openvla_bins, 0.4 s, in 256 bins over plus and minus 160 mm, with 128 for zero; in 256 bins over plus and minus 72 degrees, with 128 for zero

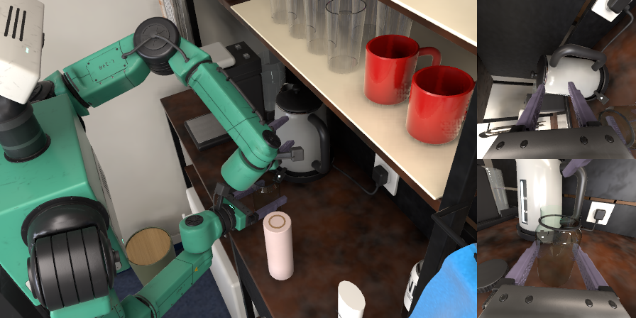R 80 83 1098, 76 -35 55, 65 46 -60, 68. L 111 -62 1022, 44 -35 82, 26 93 26, 47. Camera 864, -12 -73 -68

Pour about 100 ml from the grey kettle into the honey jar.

128 128 128 128 128 128 184 145 130 126 152 136 143 150
